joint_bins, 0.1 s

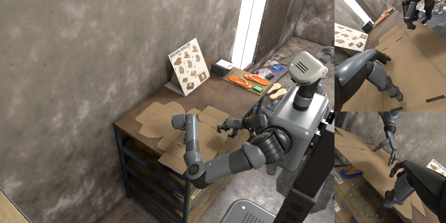R joints -32 30 -41 131 -33 -36 40, 377 -90 25, 36 12 -93, 88 29 38, 27, tips 17 17 109, 27 76 110, 6 44 75, -13 40 66. L joints 41 43 -53 101 76 -58 -31, 531 36 25, 0 0 -100, -15 99 0, 96, tips 17 13 122, 29 -106 123, 6 -107 125, -18 -107 121. Torso joints 717. Base. Camera -35 1011 1249, 44 -59 -68, -80 -59 0

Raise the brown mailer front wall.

125 126 128 126 124 132 129 74 128 128 128 128 128 128 128 128 128 128 128 128 128 128 128 127 128 128 127 255 128 128 128 128 128 128 128 128 128 128 128 128 128 128 128 128
